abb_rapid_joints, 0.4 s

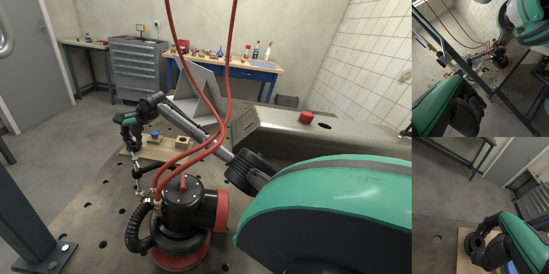R joints 51 42 -25 82 45 -72 9, 640 -332 35, 0 0 -100, 100 8 0, 33, tips 15 22 124, 24 70 125, 7 70 125, -9 40 59, -21 40 53. L joints 56 109 -46 111 -16 77 94, 346 315 218, 5 -42 -91, -9 90 -42, 0, tips 21 -44 80, 17 -47 124, 6 -44 74, -10 -40 66, -22 -38 60. Torso joints 224. Base. Head -50 28. Camera 125 -70 444, 49 -68 -55, -76 -64 11
T_ROB_R: MoveAbsJ [50.9,41.7,-24.7,82.0,45.0,-72.5,8.5], vmax, fine, tool0;
T_ROB_R: g_MoveTo 33.3;
T_ROB_R: Set_thumb [14.7,21.7,124.1];
T_ROB_R: Set_index [23.8,69.7,125.2];
T_ROB_R: Set_middle [6.6,70.4,124.8];
T_ROB_R: Set_ring [-9.3,40.0,58.9];
T_ROB_R: Set_little [-20.9,39.6,53.0];
T_ROB_L: MoveAbsJ [55.6,108.9,-46.0,111.1,-15.5,77.1,94.0], vmax, fine, tool0;
T_ROB_L: g_MoveTo 0.0;
T_ROB_L: Set_thumb [20.7,-44.0,80.2];
T_ROB_L: Set_index [17.3,-47.1,124.3];
T_ROB_L: Set_middle [6.0,-43.6,74.0];
T_ROB_L: Set_ring [-10.4,-40.0,66.1];
T_ROB_L: Set_little [-21.9,-38.3,59.9];
Set_torso [224.1];
Set_base [0.0,0.0,0.0];
Set_head [-50.0,27.9];

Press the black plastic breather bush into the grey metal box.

T_ROB_R: MoveAbsJ [48.9,44.9,-20.1,85.2,51.4,-67.5,0.7], vmax, fine, tool0;
T_ROB_R: g_MoveTo 18.3;
T_ROB_R: Set_thumb [16.7,43.7,119.1];
T_ROB_R: Set_index [22.6,56.8,122.2];
T_ROB_R: Set_middle [5.5,63.4,122.8];
T_ROB_R: Set_ring [-10.4,40.9,57.6];
T_ROB_R: Set_little [-21.0,41.1,51.4];
T_ROB_L: MoveAbsJ [55.6,108.8,-45.9,111.2,-15.5,77.1,94.1], vmax, fine, tool0;
T_ROB_L: Set_thumb [20.7,-44.0,80.1];
T_ROB_L: Set_index [16.9,-48.4,125.0];
T_ROB_L: Set_middle [6.0,-42.9,73.3];
T_ROB_L: Set_ring [-10.5,-40.1,66.1];
T_ROB_L: Set_little [-22.1,-38.7,60.3];
